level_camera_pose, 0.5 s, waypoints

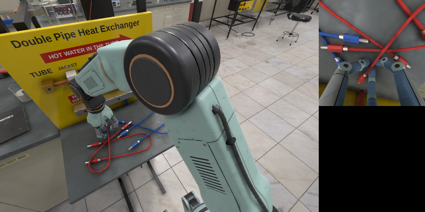R -230 528 349, -1 100 0, -92 -1 -38, 15, tips 0 -15 146, 14 8 146, -14 8 146. Base. Head -31 46. Camera 1463, 0 72 69, 100 0 0
R443632337499600500408499462015t500500500i500500500m500500500 B500500500 E500500

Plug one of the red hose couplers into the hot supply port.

R442632337499600500408499462000t500508500i493496500m507496500
